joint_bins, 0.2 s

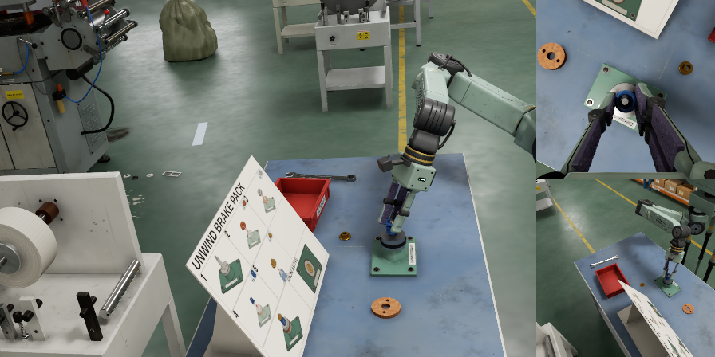R joints 40 107 -71 132 -86 82 65, 596 216 97, 35 21 -91, 50 -86 0, 26. Torso joints 575. Base. Camera 452 1423 830, 29 -85 -44, -96 -26 -13

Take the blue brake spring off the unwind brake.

128 133 138 121 139 134 123 38 128 128 128 128
